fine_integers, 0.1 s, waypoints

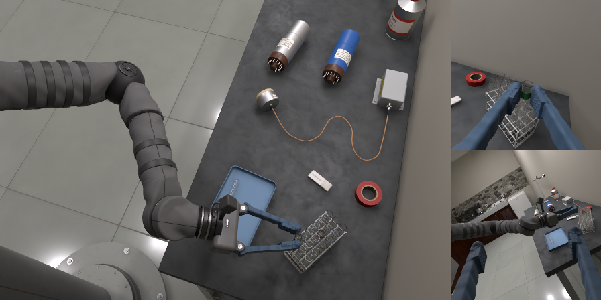R 348 -240 325, 38 92 -7, 86 -38 -34, 124. L 680 67 155, 96 -9 -26, -9 -100 0, 15. Camera 579 -127 939, -4 45 -89, 100 1 -4
34826,-24021,32536,-16350,-7273,-12055,12400,67995,6684,15483,24476,-1069,18764,1459

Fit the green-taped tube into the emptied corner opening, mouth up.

34824,-24028,32535,-16349,-7273,-12055,12400,68038,6781,12755,24480,-1078,18755,974
